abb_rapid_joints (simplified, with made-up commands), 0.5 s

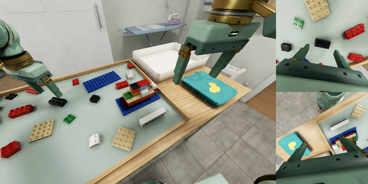R joints 139 55 -82 124 -105 136 -156, 381 -227 200, 0 0 -100, 0 100 0, 110. L joints 123 48 -96 96 142 -118 60, 556 264 85, 0 0 -100, 46 89 0, 82. Torso joints 180. Base. Head -14 46. Camera 220 -20 352, 67 -17 -72, -25 -97 0
T_ROB_R: MoveAbsJ [139.1,55.4,-82.4,123.6,-105.3,136.3,-156.4], v10, fine, tool0;
T_ROB_R: g_MoveTo 110.0;
T_ROB_L: MoveAbsJ [123.0,48.2,-95.7,95.5,141.6,-118.1,59.9], v10, fine, tool0;
T_ROB_L: g_MoveTo 82.0;
Set_torso [179.8];
Set_base [0.0,0.0,0.0];
Set_head [-14.3,46.1];

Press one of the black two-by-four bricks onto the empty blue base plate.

T_ROB_L: MoveAbsJ [119.9,49.2,-95.3,97.0,137.3,-114.9,59.1], v50, fine, tool0;
